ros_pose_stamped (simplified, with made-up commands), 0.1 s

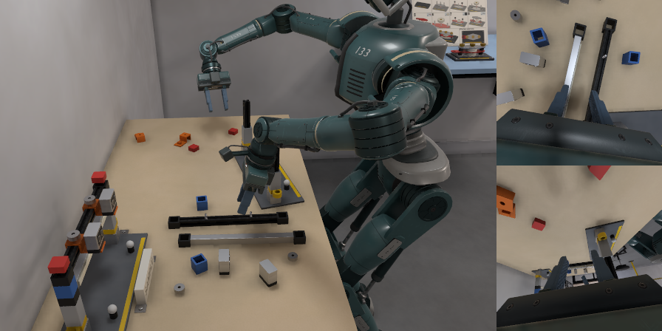R 497 -268 140, -13 64 -76, -98 -21 0, 44. L 442 251 101, 32 -1 -95, -3 -100 0, 40. Base. Camera 477 1141 734, -5 -86 -51, -100 6 -1
right_pose: {position: {x: 0.4974, y: -0.2683, z: 0.1401}, orientation: {x: -0.729, y: 0.589, z: 0.269, w: 0.221}}
right_gripper: {position: 0.0437}
left_pose: {position: {x: 0.4418, y: 0.2511, z: 0.1009}, orientation: {x: 0.987, y: -0.013, z: 0.161, w: 0.002}}
left_gripper: {position: 0.0396}
base: {forward: 0.0000, left: 0.0000, turn_left: 0.000}

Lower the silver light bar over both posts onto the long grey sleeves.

right_pose: {position: {x: 0.4974, y: -0.2684, z: 0.1394}, orientation: {x: -0.729, y: 0.589, z: 0.269, w: 0.221}}
left_pose: {position: {x: 0.4514, y: 0.2722, z: 0.0697}, orientation: {x: 0.985, y: -0.019, z: 0.173, w: 0.004}}
